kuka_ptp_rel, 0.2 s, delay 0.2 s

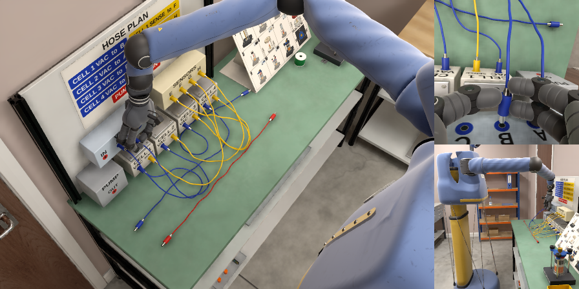R joints 91 16 -104 82 -65 10 58, 828 87 179, -5 23 -97, -16 96 24, 7, tips 0 -17 158, 15 10 161, -15 14 160. Torso joints 887. Base. Camera 115 464 1319, 39 -40 -83, -72 -70 0

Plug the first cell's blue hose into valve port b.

PTP_REL {A1 -0.05, A2 -0.24, A3 -0.05, A4 -0.63, A5 0.00, A6 0.18, A7 -0.34}
GRIP(0.0)
